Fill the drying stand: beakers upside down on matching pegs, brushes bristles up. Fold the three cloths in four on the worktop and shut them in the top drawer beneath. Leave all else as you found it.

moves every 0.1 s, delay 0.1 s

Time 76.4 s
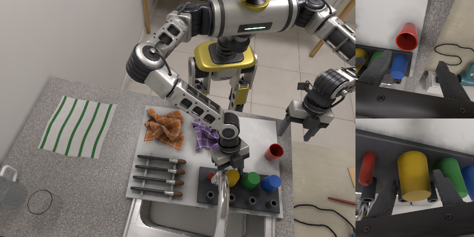C562 R550693297519587454592500538058e481617355 L598669324494596474598500478073e662639371

R499487501
R499481501
R500477502
R500475503500500499500
R499478504501500497500
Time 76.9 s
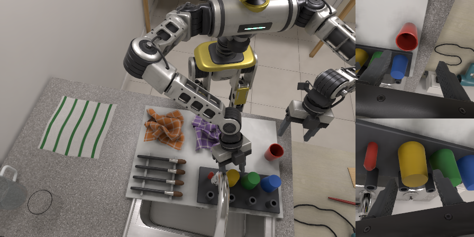C562 R550684298519586454592500538058e479613358 L598669324494596474598500478073e662639371

R499481505501501494500
R500486507502502490500
R500491509503503486500
R500494510503503484500
R500494510502503484503e479509515
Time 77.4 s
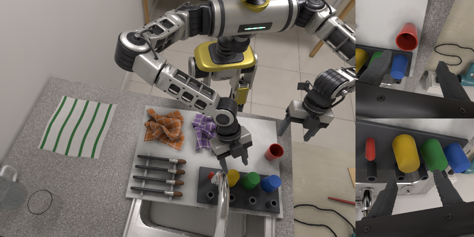C562 R549676302533584456592482535058e470615364 L598669324494596474598500478073e662639371

R500494510502503483500e481509515 L499502499
R500494511503502483500 L497503497
R499494511503502484500 L492507494
R499494510503503484500 L489512492
R500494510503503483500 L488516491
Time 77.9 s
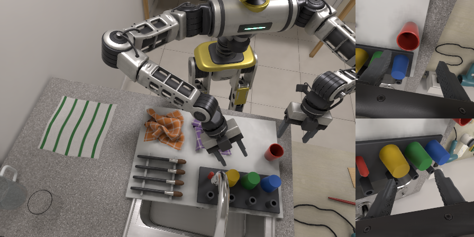C562 R549672308555573459584453528061e459621372 L596672322494596474598500478073e659640369

R500494511503503483500 L489518491
R499494511503502483500 L492519494
R499493510503502483503 L495519497
R499493510503503484500 L498520498
R499493511503503484500 L500520499e501506501
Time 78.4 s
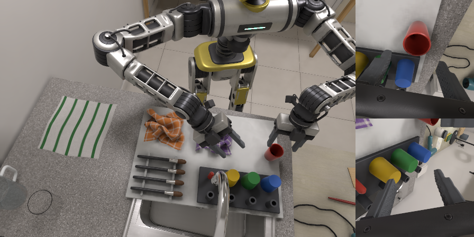C562 R548669313573555460566427520064e451629380 L591682319494596474598500478073e656646368

R499493511503503484500 L501519499
R499492510503503483500 L500519499
R499493510502502483500 L500518499
R498493510502502484500 L500515499
R498493509503503485500 L500510500
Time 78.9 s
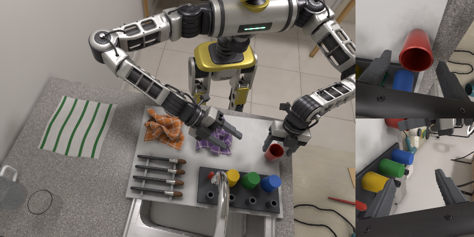C562 R547665319585534459541410511064e446637389 L592692318494596474598500478073e656650369

R498493508503502486500 L500506500
R499494507502502488500 L500503500
R500496505501501491500
R500497504501501494500
R499498504501501494500
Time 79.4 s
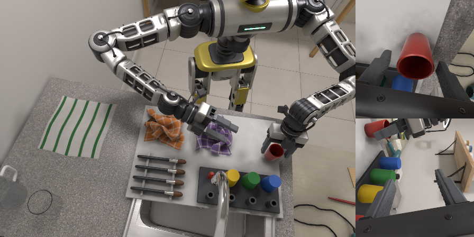C562 R546662323589517457522403505064e444644395 L592695318494596474598500478073e656650369

R500497504501501494500
R499498504501501494500
R498496504501501493500
R498496505501502491500
R498495505501502490503
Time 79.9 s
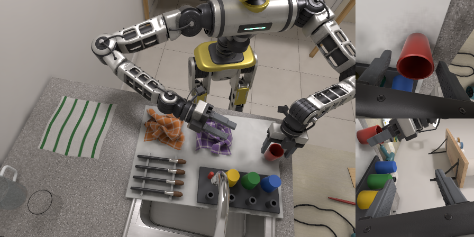C562 R545660325589508456510401502064e444653400 L592695318494596474598500478073e656650369

R497496504501501492500
R498498502501501495500
R499499501
hold
hold
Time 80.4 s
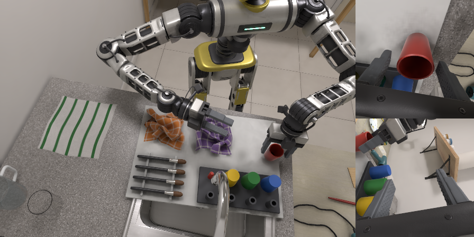C562 R544659326589500454500400500067e445659403 L592695318494596474598500478073e656650369

hold
hold
L500500500500500500497
hold
L500500500500500500497
hold
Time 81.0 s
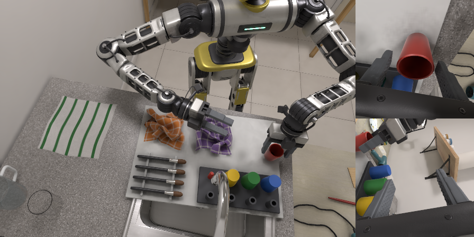C562 R544659326589500454500400500067e445659403 L592695318494596474598500478067e656650369

L500500500500500500497
hold
L500500500500500500497
hold
L500500500500500500497
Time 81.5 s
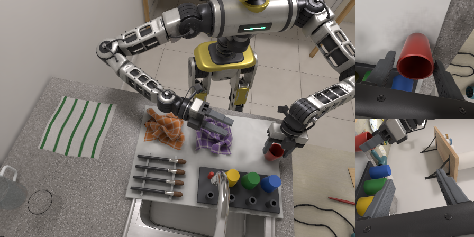C562 R544659326589500454500400500067e445659403 L592695318494596474598500478061e656650369

hold
L500500500500500500497
hold
L500500500500500500497
hold
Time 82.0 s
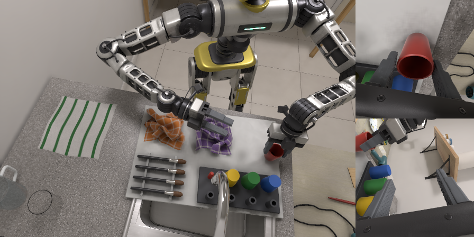C562 R544659326589500454500400500067e445659403 L592695318494596474598500478052e656650369

L500500500500500500497
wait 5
L500497500
L500492500
L499484500
L499478500
